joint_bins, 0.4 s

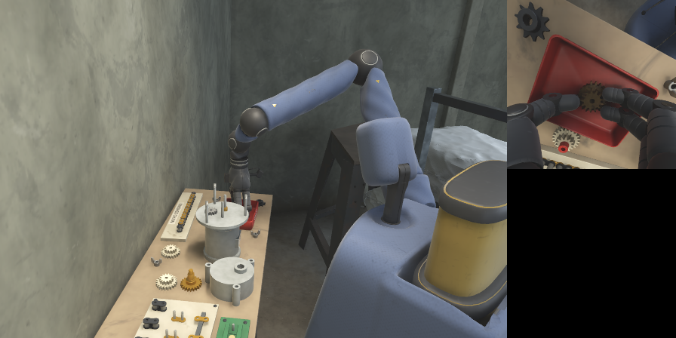R joints 142 20 -121 119 -58 37 34, 607 -22 23, 0 0 -100, -88 47 -1, 31, tips 0 -29 159, 15 25 160, -15 25 160. Torso joints 301. Base. Camera -308 811 695, 66 -65 -38, -69 -72 4

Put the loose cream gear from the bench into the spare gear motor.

128 128 128 128 128 129 128 59 128 127 128 128 129 128 128 130 128 128 128 128 128
